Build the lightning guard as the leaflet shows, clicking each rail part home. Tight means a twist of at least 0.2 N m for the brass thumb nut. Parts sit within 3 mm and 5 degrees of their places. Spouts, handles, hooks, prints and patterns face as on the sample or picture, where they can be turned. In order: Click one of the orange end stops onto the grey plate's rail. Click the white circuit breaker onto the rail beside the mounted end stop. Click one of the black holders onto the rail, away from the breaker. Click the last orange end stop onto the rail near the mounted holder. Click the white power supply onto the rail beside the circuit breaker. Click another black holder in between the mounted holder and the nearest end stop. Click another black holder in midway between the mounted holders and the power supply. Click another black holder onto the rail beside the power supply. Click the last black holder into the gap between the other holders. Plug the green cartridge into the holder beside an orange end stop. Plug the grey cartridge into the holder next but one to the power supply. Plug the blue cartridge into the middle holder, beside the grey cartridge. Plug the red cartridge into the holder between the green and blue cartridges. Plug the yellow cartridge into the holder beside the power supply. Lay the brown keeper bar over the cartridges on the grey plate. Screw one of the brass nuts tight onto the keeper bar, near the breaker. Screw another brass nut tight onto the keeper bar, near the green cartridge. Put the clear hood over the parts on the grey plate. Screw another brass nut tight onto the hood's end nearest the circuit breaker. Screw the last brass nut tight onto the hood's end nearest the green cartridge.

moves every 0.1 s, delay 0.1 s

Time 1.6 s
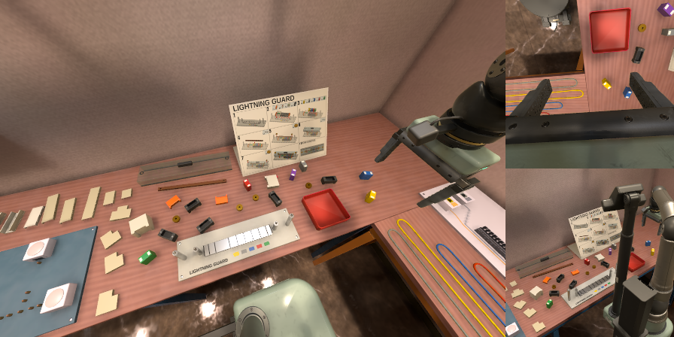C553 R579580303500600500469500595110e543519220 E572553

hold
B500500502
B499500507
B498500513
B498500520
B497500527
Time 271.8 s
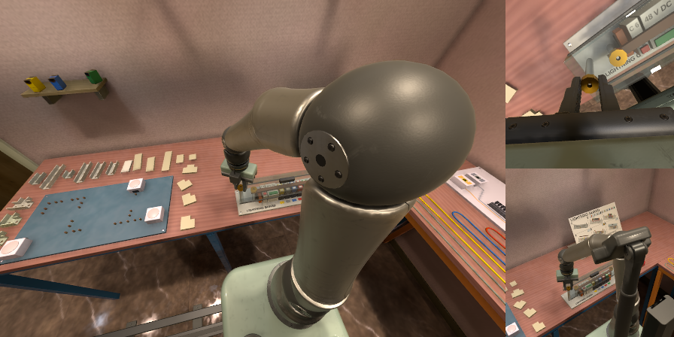C548 R487632343500600500592500461023e520520278 E488549

R501500500500555500500
R501500500500554500500
R501500500500554500500
R501500500500555500500
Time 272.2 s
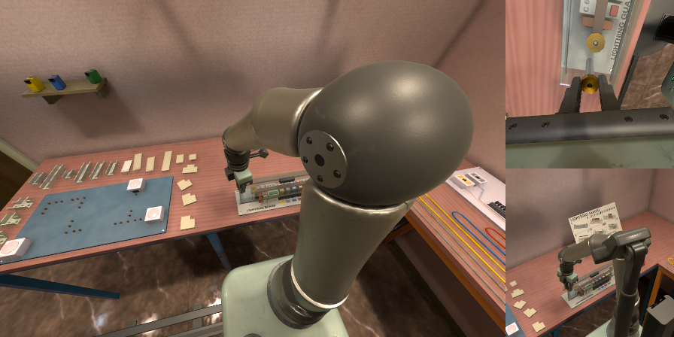C548 R487632343500600500535500406023e520520278 E488549

R501500500500555500500e496500498
R501500500500555500500
R501500500500555499500
R501500500500554499500
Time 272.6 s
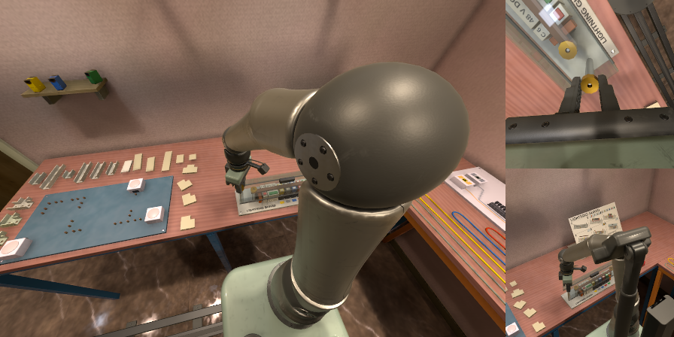C548 R487632343500600500455500411023e519520277 E488549

R501500500500554499500
R501500500501554499500
R501500500501554499500
R501500500500554499500
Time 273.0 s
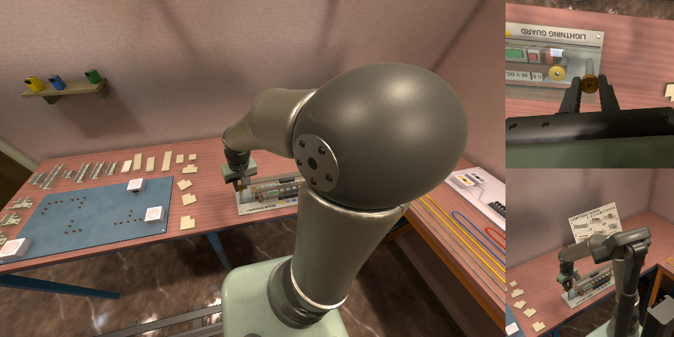C548 R487632343500600500404500472023e519520277 E488549

R501499500500554500500
R501499500500554500500
R501499500500554500500
R501499500500554500500
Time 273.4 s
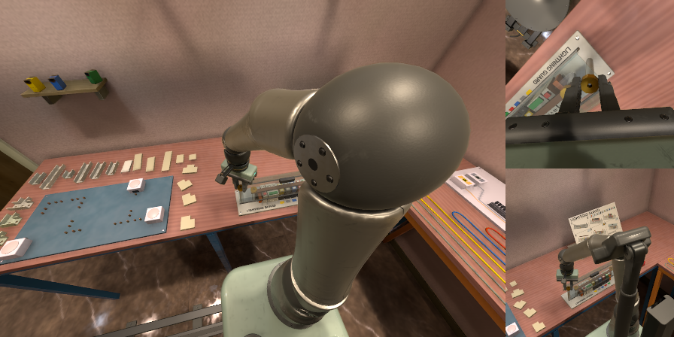C548 R487632343500600500414500551023e519520277 E488549

R501499500500554500500e496500498
R501499500500554500500
R501499500500554499500
R501499500500555499500
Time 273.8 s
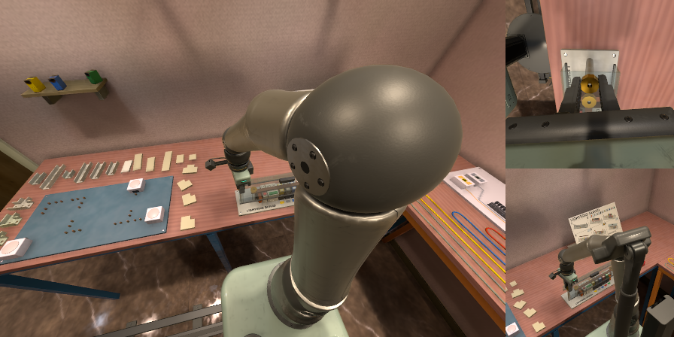C548 R487633343500600500468500595023e517520276 E488549

R501499500500553500500
R501499500500545500500
R501499500500537500500
R501499500500526500500
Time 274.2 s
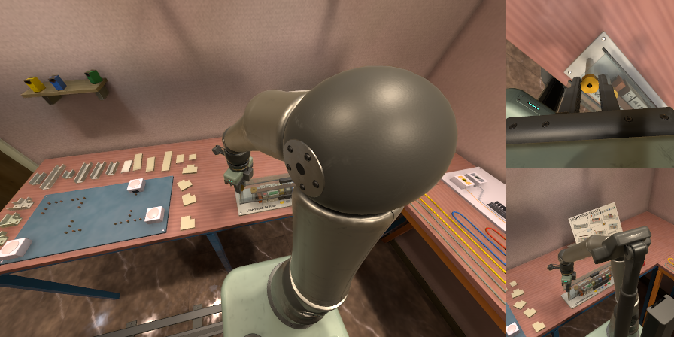C548 R487633343500600500552500585023e517521276 E488549

R501499500500517500512
R501499500500509500500
hold
hold
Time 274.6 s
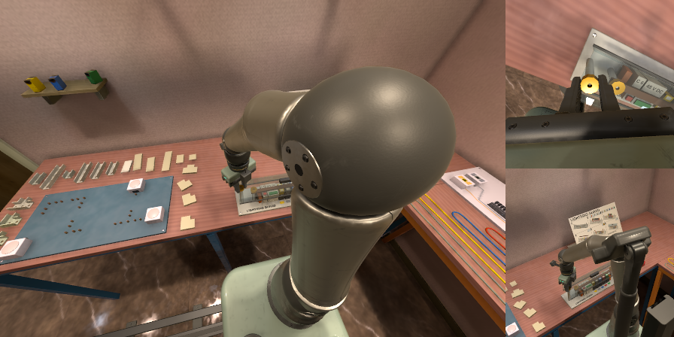C548 R487633343500600500575500566023e516521276 E488549

hold
hold
hold
hold
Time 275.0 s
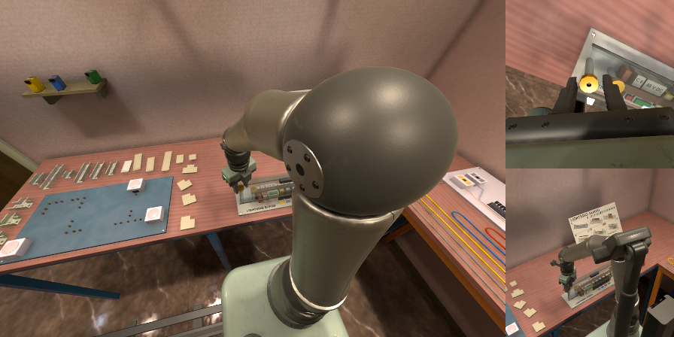C548 R487632343500600500575500566035e516521276 E488549

R500500500500477500500
R500500500500454500500
R500500500500446500500
R500500500500446500500
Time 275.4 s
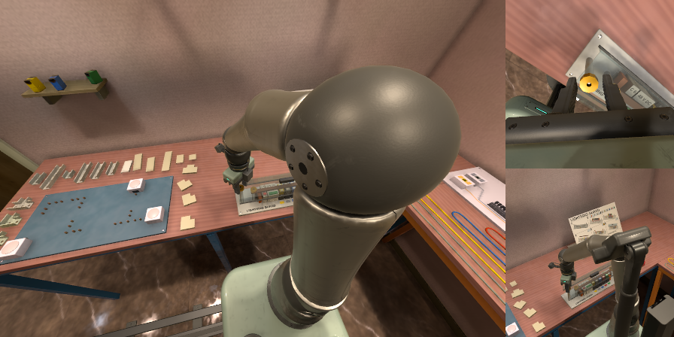C548 R487632343500600500548500588035e517520276 E488549

R500500500500446500500
R500500500500446500500
R500500500500447500500
R500500500500447500500
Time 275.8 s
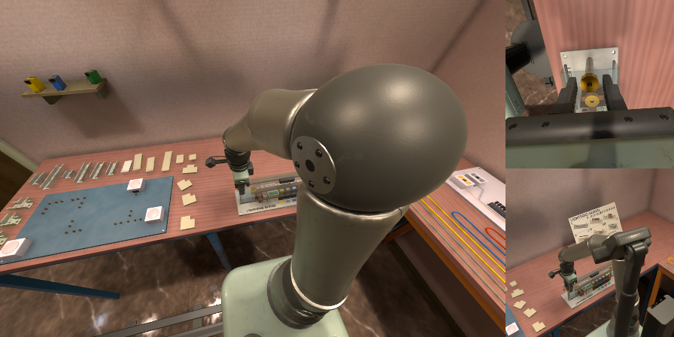C548 R487632343500600500469500595035e518520277 E488549

R500500500500446500500
R500500500500446499500
R500500500500446499500
R499500500499446500500
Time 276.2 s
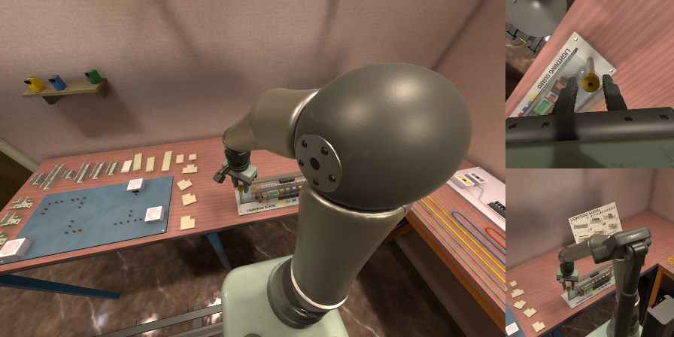C548 R487632343500600500409500543035e519520277 E488549

R500500500499446500500
R500500500500446500500
R500500500500446500500
R500500500500447500500
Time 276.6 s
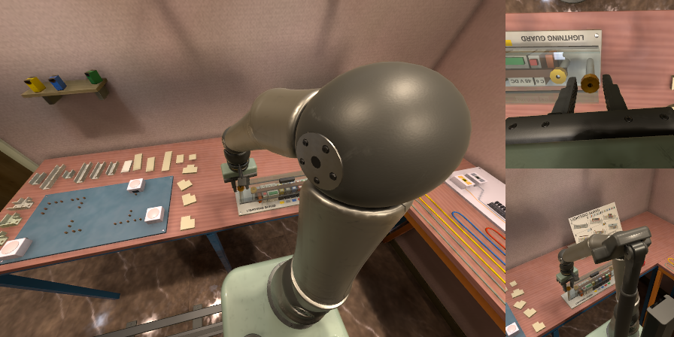C548 R487632343500600500407500462035e519520278 E488549

R500500500500447500500
R500500500500446500500
R500500500499446500500
R500500500500446500500
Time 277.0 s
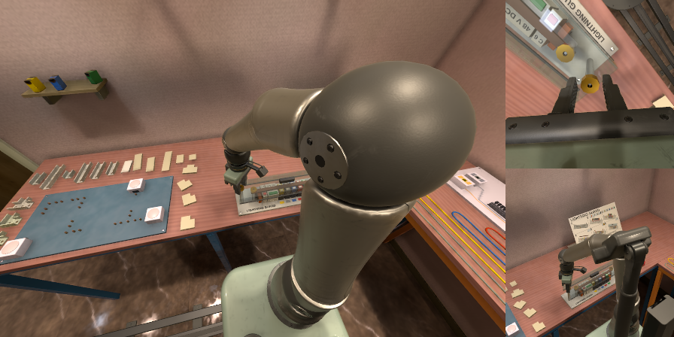C548 R487632343500600500464500407035e520520278 E488549

R500500500500446500500
R500500500500446500500
R500500501500447500500
R500500500500447500500e497501498
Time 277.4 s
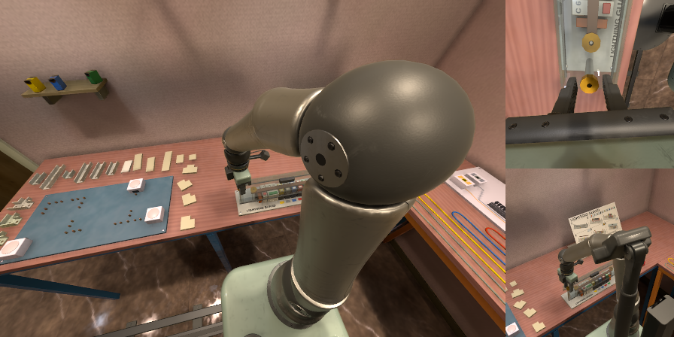C548 R487632343500600500544500410035e520520278 E488549

R500500500500446500500
R499500499500448500500
R501500500500459500500
R501500500500472500500
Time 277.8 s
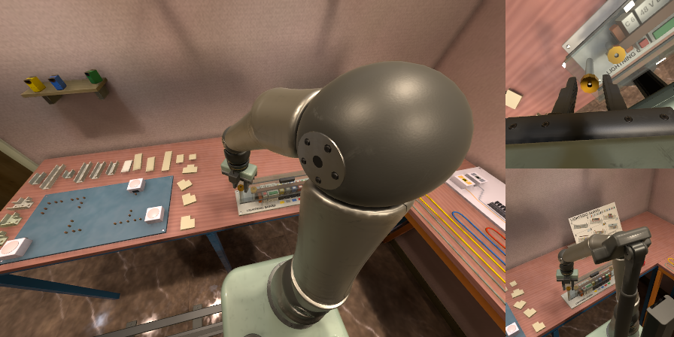C548 R487632343500600500595500469035e520520278 E488549

R500500500500486500500
R500500500500496500500
hold
R500500500500500500465
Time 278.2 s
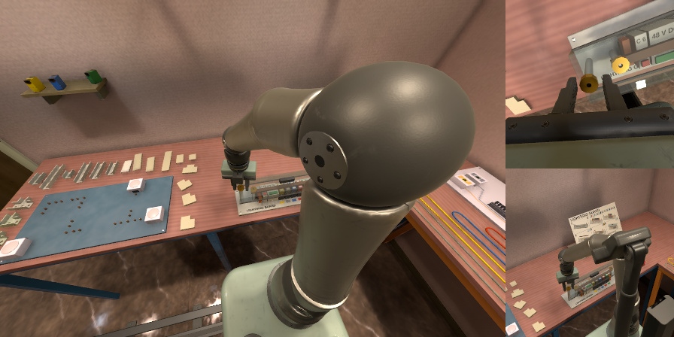C548 R487632343500600500600500494035e520520278 E488549

hold
hold
hold
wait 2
R501500500500512500500
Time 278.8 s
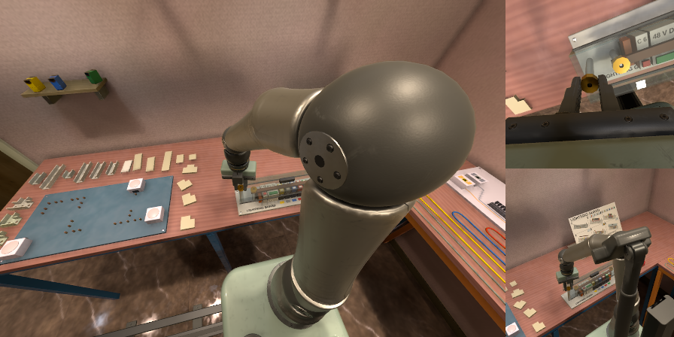C548 R487632343500600500600500495023e520520278 E488549

R501500500500525500500
R501500500500538500500
R501500500500549500500
R501500500500554500500
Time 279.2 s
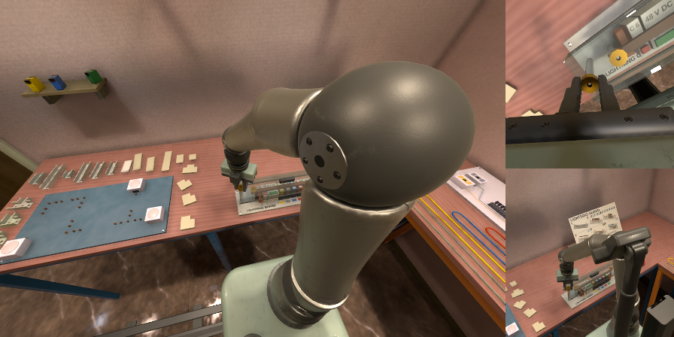C548 R487632343500600500592500462023e520520278 E488549

R501500500500554500500
R501500500500554500500
R501500500500555500500
R501500500500555499500
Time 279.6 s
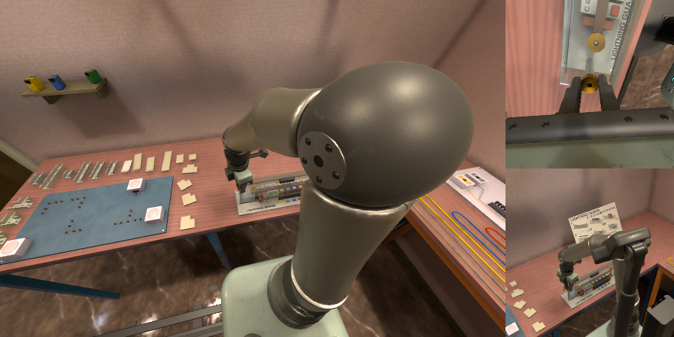C548 R487632343500600500536500407023e520520278 E488549

R501499500500554499500
R501499500500554500500
R501499500500554500500
R501499500500554499500
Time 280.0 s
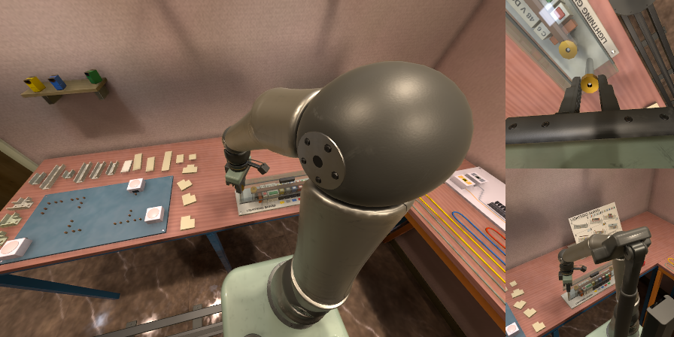C548 R487632343500600500457500410023e520520278 E488549

R501499500500554499500
R501499500500554500500e496500498
R501499500500554499500
R501499500500554499500
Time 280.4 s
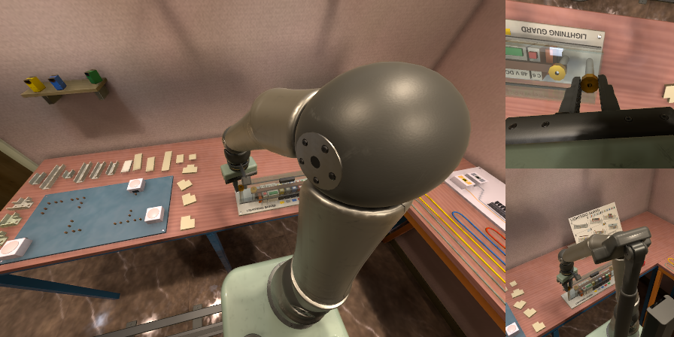C548 R487632343500600500405500469023e519520277 E488549

R501499500500554499500
R501499500500554499500
R501499500500553499500
R501499500500553499500
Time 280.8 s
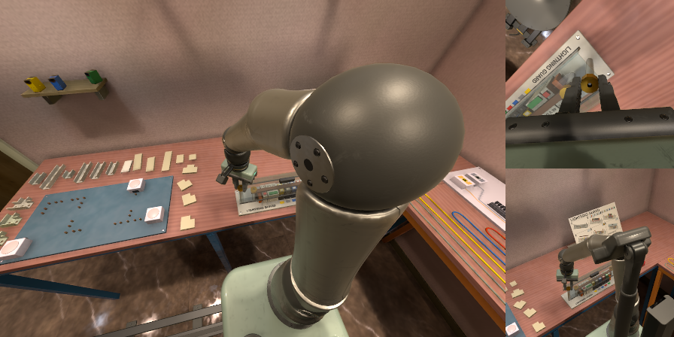C548 R487632343500600500413500549023e518520277 E488549

R501499500500554499500
R501499500500554499500
R501499500500552499500
R501499500500545499500
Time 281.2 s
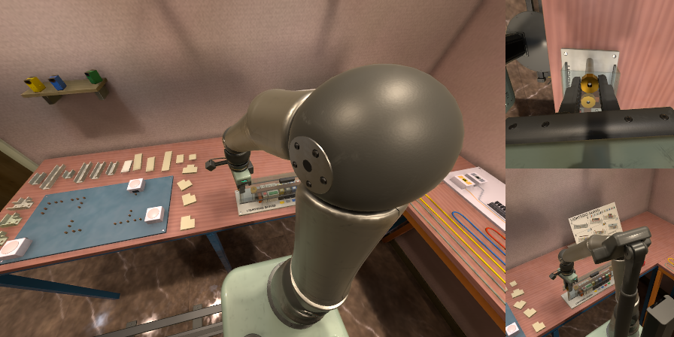C548 R487633343500600500475500597023e518520277 E488549

R501499500500538500500
R500499500500535500500
R500499500500532500500e496500498
R499499501500520500500
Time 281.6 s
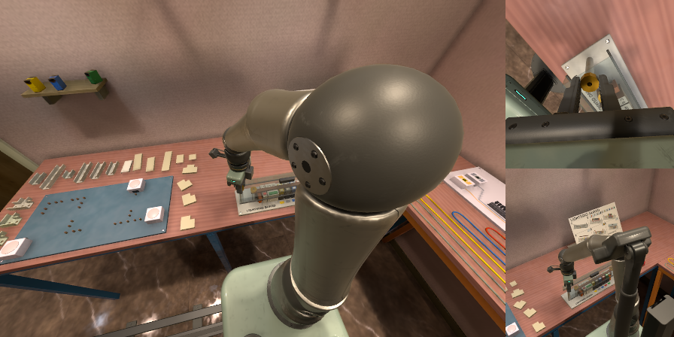C548 R487632343500600500533500594025e517520277 E488549

hold
R500500501501502500500
hold
hold
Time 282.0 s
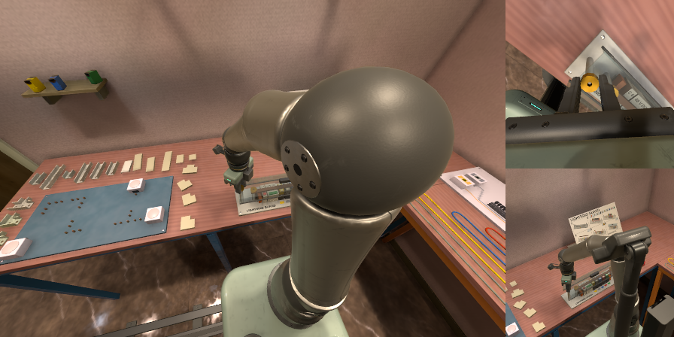C548 R487633343500600499549500587025e516521276 E488549

R500500501500500500511
hold
hold
hold
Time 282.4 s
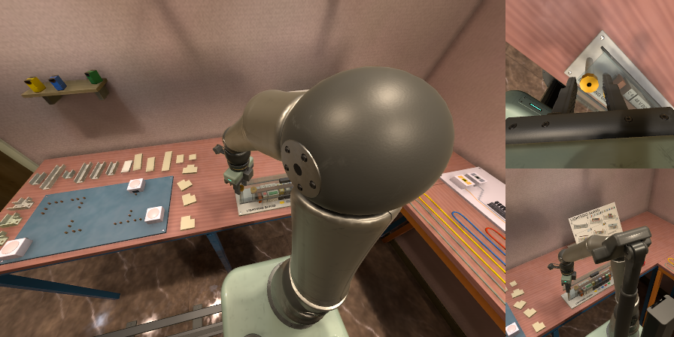C548 R487633343500600500549500587036e516521276 E488549

R500498500
R500490500500499500500
R501482500500497500500
R507476503500492500500
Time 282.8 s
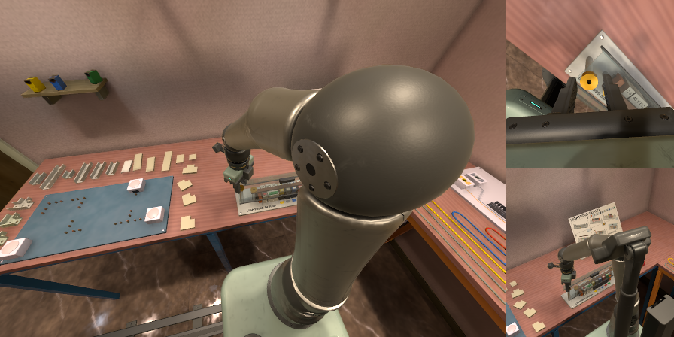C548 R487629343500600500548500588036e518520276 E488549

R515475507500486500500
R528484513500483500500
R539495519500483500505
R545502522500483500500
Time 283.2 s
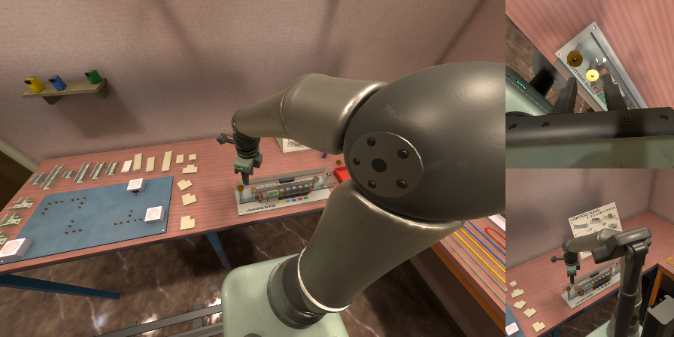C548 R496621347500600500529500596036e528520275 E488549

R547505522500482499500
R547506522500482499500
R547506522500482500500
R548505522500482500500e472507522
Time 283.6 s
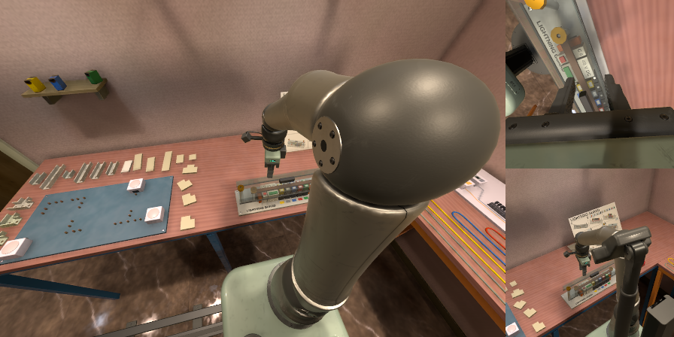C548 R514623356500600500506500600041e523520278 E488549

R547505523500481499500
R547505523500481499500
R548506522500482500500
R547506522501482500500
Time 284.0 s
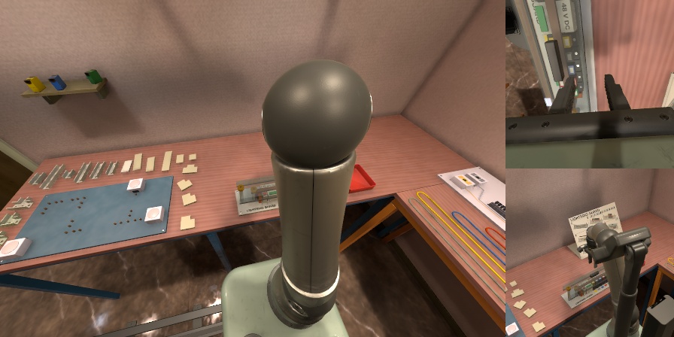C548 R537625367500600499475501597041e513524290 E488549

R547505522501482500500
R547505522500482500500
R547506522500482500500
R547505522500482500500
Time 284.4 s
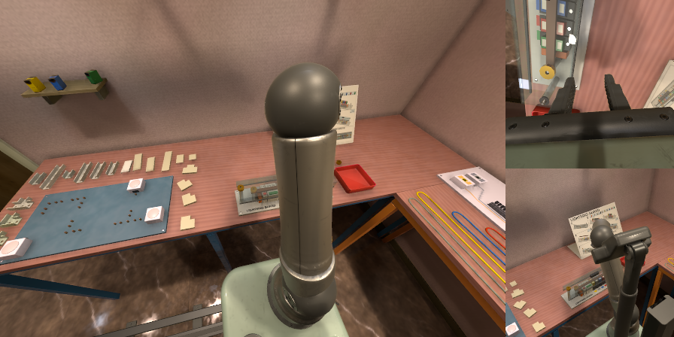C548 R558628377500600500450500586041e515529306 E488549

R548505522500482500500
R547505523501482499500
R547505522501482499500e524520530
R547505522500482500500
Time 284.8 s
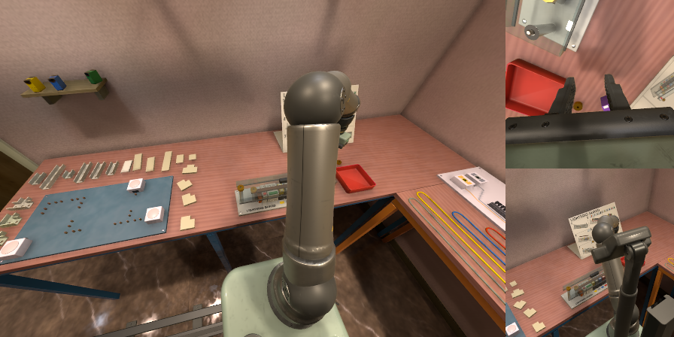C548 R579630387500600500428500570041e524536321 E488549

R547507522500482500500
R545509520501482500500
R540512519501482500500
R531520515500483499500
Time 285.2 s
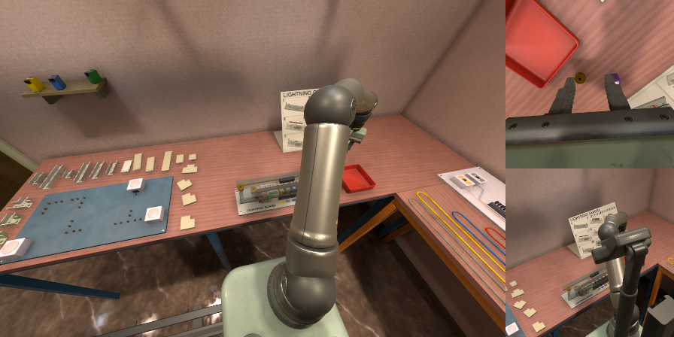C548 R599633397500600500412500547041e538547333 E488549

R522526510500484499500
R511525506501487500500
R505521503501491500500
R500512500
